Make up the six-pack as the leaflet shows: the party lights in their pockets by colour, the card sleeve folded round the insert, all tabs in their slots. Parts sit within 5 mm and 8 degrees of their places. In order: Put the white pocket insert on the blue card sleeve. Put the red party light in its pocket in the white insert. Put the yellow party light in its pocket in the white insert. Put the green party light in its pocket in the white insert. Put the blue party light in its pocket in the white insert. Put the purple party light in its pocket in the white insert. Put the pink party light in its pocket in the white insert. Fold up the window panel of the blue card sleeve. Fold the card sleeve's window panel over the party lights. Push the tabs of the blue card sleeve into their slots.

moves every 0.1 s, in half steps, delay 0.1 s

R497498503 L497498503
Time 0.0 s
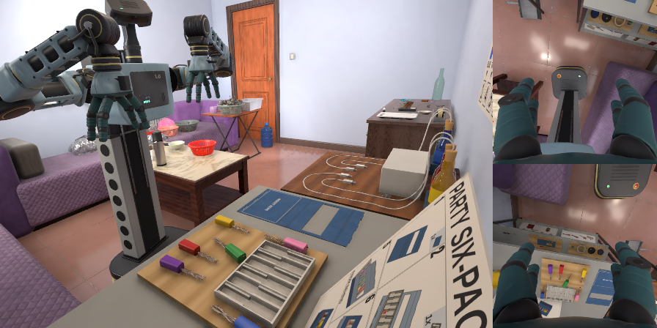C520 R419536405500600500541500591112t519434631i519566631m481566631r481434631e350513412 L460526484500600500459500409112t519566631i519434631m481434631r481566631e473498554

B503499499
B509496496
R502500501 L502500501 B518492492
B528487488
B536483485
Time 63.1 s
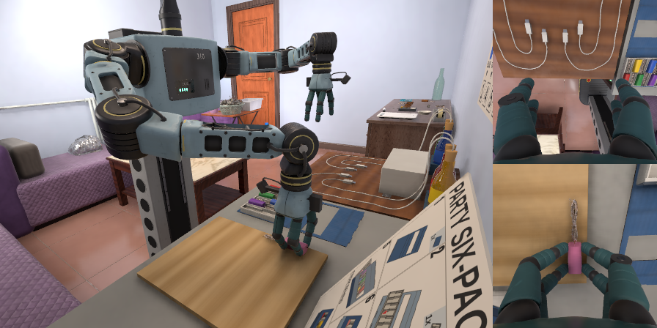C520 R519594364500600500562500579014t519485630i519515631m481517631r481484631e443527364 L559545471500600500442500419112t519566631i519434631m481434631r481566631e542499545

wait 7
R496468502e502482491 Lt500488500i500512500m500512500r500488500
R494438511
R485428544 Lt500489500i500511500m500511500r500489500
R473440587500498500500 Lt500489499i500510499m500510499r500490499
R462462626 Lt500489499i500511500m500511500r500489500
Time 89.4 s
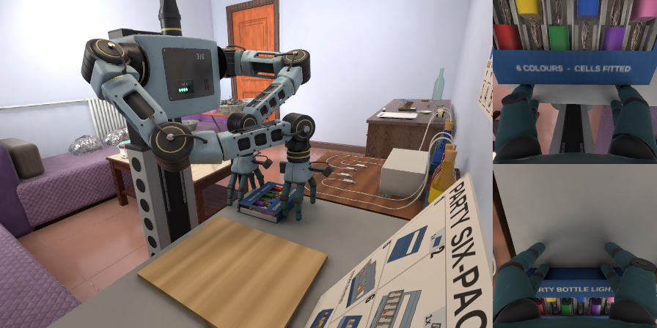C520 R530596407504600497444500417084t519450631i519550631m481550631r481450632e454545390 L494597432502600499443500418112t518565631i519435632m481434631r481566631e540506480

R513496490503500505500 L487476510
R516482490505500507500m500501500 L480456515i500499500
R516458487r500499500 L482436522t500501500
R512430476 L491418534
R493416458t500488500i500512501m500513500r500487500e503470464 L507412552e524440550
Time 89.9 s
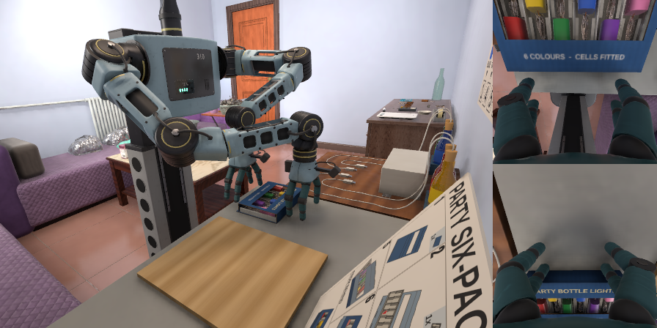C520 R533594405500600500444500417084t519450631i519550631m481549631r481451631e457542390 L492591434500600500443500418112t518566631i519434631m481434631r481566631e541503482

R466416434t500485499i500518499m500519498r500482498 L528412570
R441424411t500487499m500517498 L539424576
R423432398t500491498r500490498 L540438568
R423440401t500495499e437486425 L528458551503500500500
R432452416r500498500e446472427
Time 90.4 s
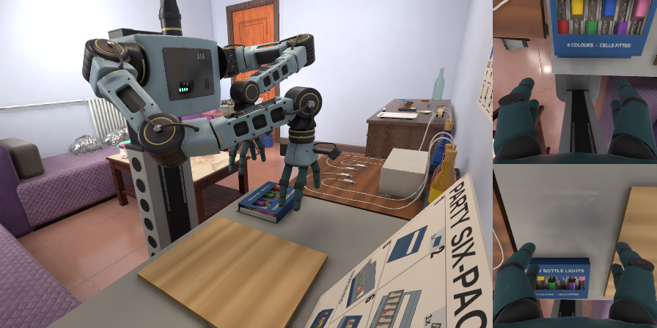C520 R526578392501600500444500417112t519435630i519567630m481567630r481434630e452539380 L497575447500600499443499418112t518567631i519434631m481434631r481566631e547491497

R451466440e460468442 L506490512
R471480466e479476465
hold
L500500503
hold
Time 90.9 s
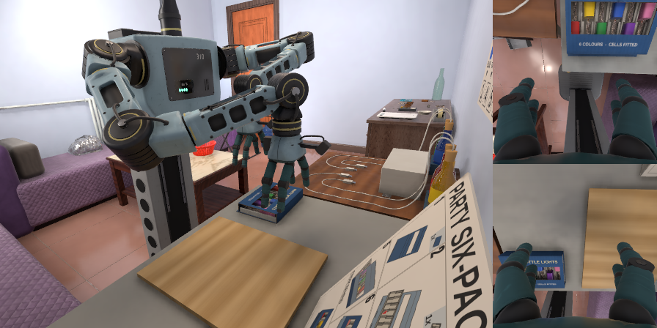C520 R517571380500600500444500417112t519432630i519568630m481568630r481432630e443534369 L499572450500600500443500418112t518567631i519434631m481434631r481566631e548489502

hold
hold
hold
hold
hold
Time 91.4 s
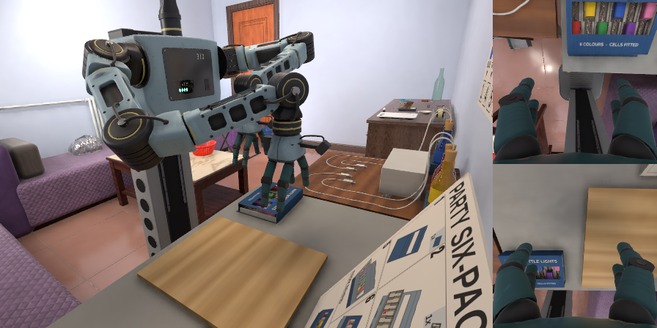C520 R517571380500600500444500417112t519432630i519568630m481568630r481432630e443534369 L499572450500600500443500418112t518567631i519434631m481434631r481566631e548489502

hold
hold
hold
hold
hold
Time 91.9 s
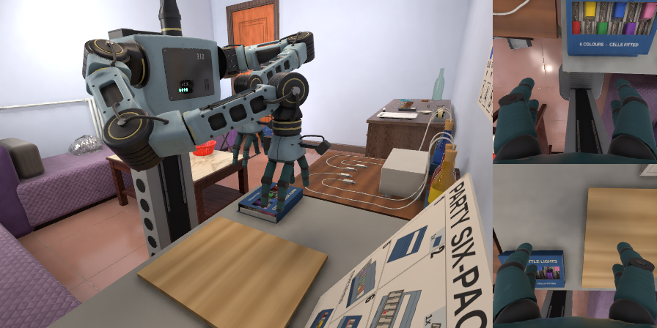C520 R517571380500600500444500417112t519432630i519568630m481568630r481432630e443534369 L499572450500600500443500418112t518567631i519434631m481434631r481566631e548489502

done
